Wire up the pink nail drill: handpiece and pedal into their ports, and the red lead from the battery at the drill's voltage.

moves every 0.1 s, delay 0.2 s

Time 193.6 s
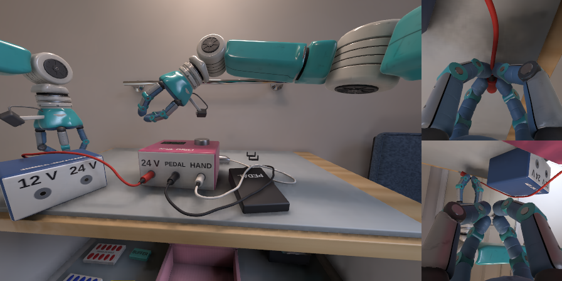C512 R461500339425564487477455414008t500489623i511500623m500511623r489500623e567476320 L402526340500600505431504427010t500509621i508500621m500486622r485500622e386468267

hold
hold
hold
L505491495502497500500
L511483491503494500500
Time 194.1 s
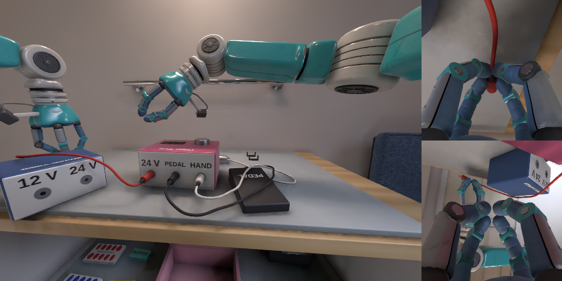C512 R461500339425564487477455414008t500489623i511500623m500511623r489500623e567476320 L402525340500600507431505428010t500509621i508500621m500486622r485500622e385467266

L516474486504491500500
L522471482504488500500
L528474478505486501500
L532479476505486501500
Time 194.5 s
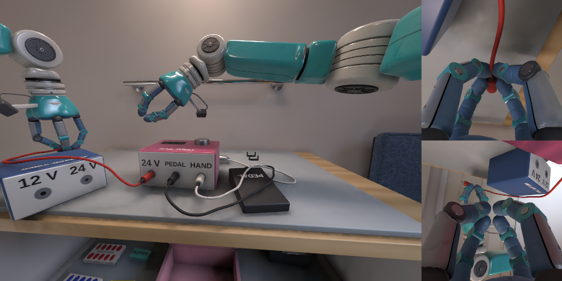C512 R461500339425564487477455414008t500489623i511500623m500511623r489500623e567476320 L408517336498599512440508421010t500509621i508500621m500486622r485500622e381462261

L534486474505486501500
L536493473505486501500e503487499
L537497473505486502500
L538498474505486502500
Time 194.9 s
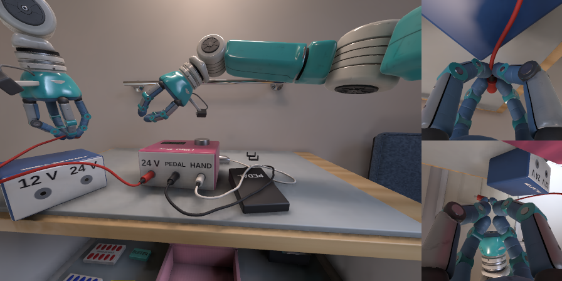C512 R461500339425564486477455414008t500489623i511500623m500511623r489500623e567476320 L422510326493598519457514411010t500509621i508500621m500486622r485500622e380455259

L537501474505486502500
R498499499 L536502474504486502500
R490500496 L537505473504485502500
R480502492e482497500 L535508475504484502500
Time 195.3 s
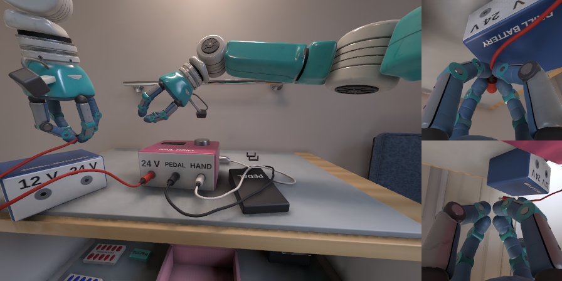C512 R461500339425564486477455414008t500489623i511500623m500511623r489500623e566476320 L438510315485596525476521405010t500509621i508500621m500486622r485500622e387452264

R468503488e473497498 L529515478503484502500
R460504484e465499496 L522521483503484502500
R456505483500500500500e461501493 L513527489502483502500
R456507484e457502491 L504531495501484501500
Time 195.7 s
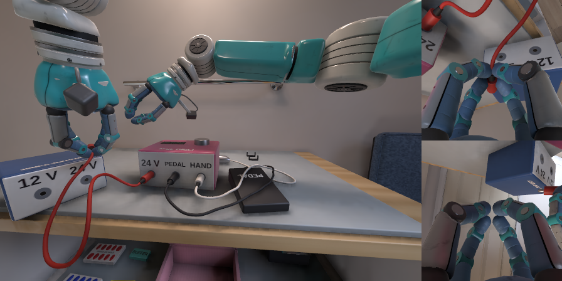C512 R450502335425564486477455414008t500489623i511500623m500511623r489500623e555475318 L452516305475593526497526403010t500509621i508500621m500486622r485500622e398453272

R457511487500500500500e456504488 L498526500501488501500
R461516491e460509485 L495518501501491501500
R470517495e466509486 L497509500
R480517498
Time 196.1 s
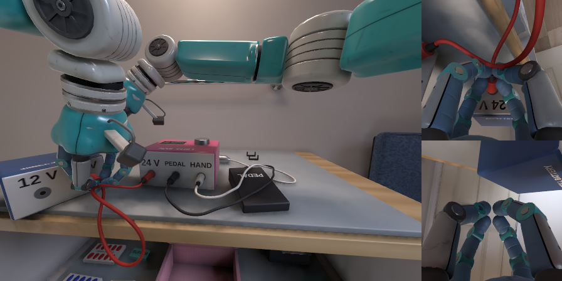C512 R431507329425565486477454414008t500489623i511500623m500511623r489500623e536477313 L453528303468592521517528406010t500509621i508500621m500486622r485500622e403460276

R490513500 L500499500500500500500
R498511500
R501510500 L501498499
R500509500
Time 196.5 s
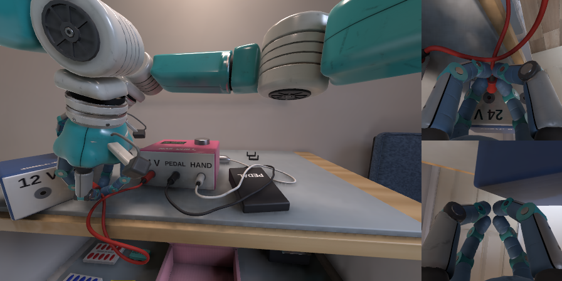C512 R423514329425565486477454414008t500489623i511500623m500511623r489500623e530481309 L453529304467592521520528406010t500509621i508500621m500486622r485500622e403460276

R500505499
R500504500500500500500
hold
Ri504500502
